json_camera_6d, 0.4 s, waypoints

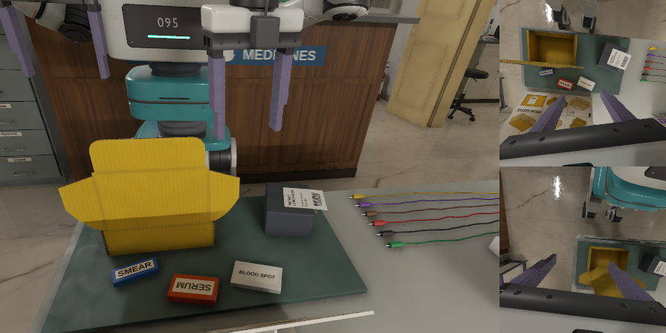R -357 -187 583, -5 85 53, 99 -2 12, 128. L -2 -64 471, -5 85 52, 91 -18 38, 86. Base. Camera 1329, 5 -85 -53
{"right": {"position": [-0.357, -0.187, 0.583], "rotation": [-0.113, -0.529, 0.841, 0.992, -0.015, 0.123], "gripper": 0.128}, "left": {"position": [-0.002, -0.064, 0.471], "rotation": [-0.416, -0.491, 0.765, 0.908, -0.181, 0.377], "gripper": 0.086}, "base": [0.000, 0.000, 0.000]}

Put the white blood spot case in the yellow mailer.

{"right": {"position": [-0.357, -0.187, 0.582], "rotation": [-0.113, -0.530, 0.841, 0.992, -0.015, 0.123], "gripper": 0.128}, "left": {"position": [0.024, 0.019, 0.482], "rotation": [-0.743, -0.346, 0.573, 0.670, -0.373, 0.642], "gripper": 0.086}, "base": [0.000, 0.000, 0.000]}
